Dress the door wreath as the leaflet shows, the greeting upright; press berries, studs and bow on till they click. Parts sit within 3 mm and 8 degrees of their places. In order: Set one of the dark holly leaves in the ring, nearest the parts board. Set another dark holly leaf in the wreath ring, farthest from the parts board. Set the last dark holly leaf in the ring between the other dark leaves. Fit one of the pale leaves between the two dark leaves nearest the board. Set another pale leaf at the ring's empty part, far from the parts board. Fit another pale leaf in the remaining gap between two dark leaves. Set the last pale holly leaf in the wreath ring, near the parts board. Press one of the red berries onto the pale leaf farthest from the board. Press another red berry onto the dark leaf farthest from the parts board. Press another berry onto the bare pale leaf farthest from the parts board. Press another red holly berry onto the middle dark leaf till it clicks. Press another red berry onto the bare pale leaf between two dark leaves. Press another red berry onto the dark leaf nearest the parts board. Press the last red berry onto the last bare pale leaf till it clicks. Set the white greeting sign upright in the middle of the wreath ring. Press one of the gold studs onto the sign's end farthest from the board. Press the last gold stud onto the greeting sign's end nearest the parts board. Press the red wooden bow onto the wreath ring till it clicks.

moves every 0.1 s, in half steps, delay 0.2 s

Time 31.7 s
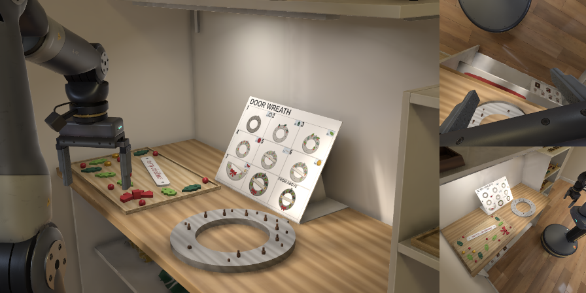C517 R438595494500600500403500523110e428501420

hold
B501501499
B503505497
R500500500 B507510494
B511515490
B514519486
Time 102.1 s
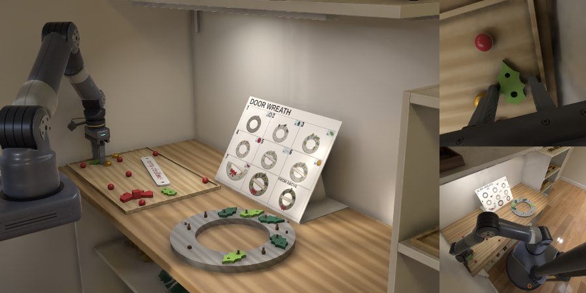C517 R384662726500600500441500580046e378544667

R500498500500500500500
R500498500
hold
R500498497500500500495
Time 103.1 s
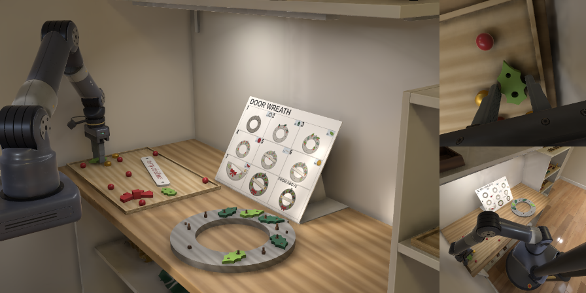C517 R384658726500600500440500580039e378541666

R553434445500484500500
R577452421500480500500
R590474409500476500500
R591490404499474499500
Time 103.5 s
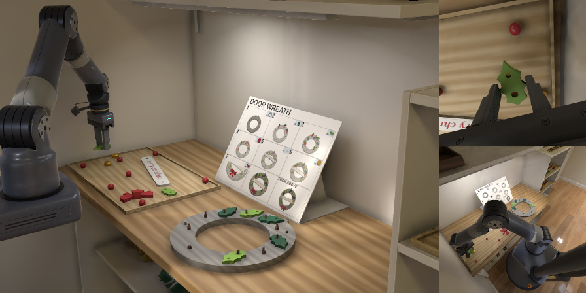C517 R392645718500600501433500574039e381532658

R591498404499472499500
R593498403500470500500
R593498403500468500500
R591498404499468499500
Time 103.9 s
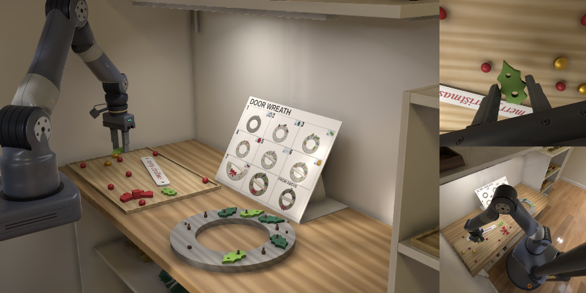C517 R412643697500600501419500559039e391523646

R591500404499466499500
R594500404499464499500
R595498403499464499500
R593498403499464499500
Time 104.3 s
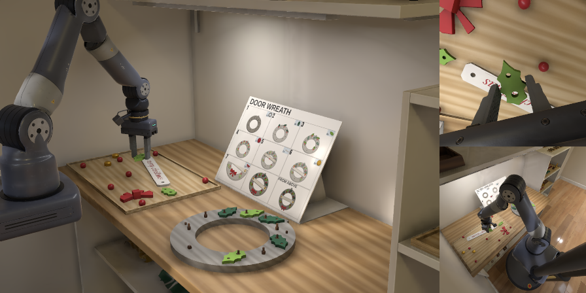C517 R435643674500600501406500533039e404519633

R591498404499462499500
R592500406499462499500
R594500404500462500500
R595500403500462500500
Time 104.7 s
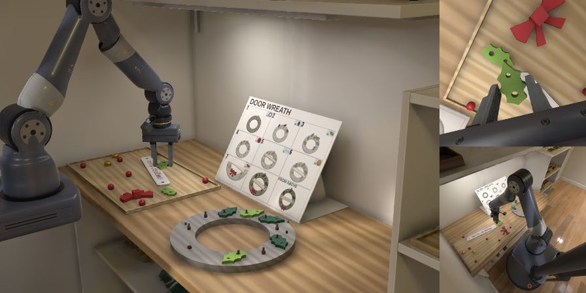C517 R455643653500600500400500506039e414519622

R594500404499462499500
R594500404499464499500
R593500403499464499500
R593500403499464499500
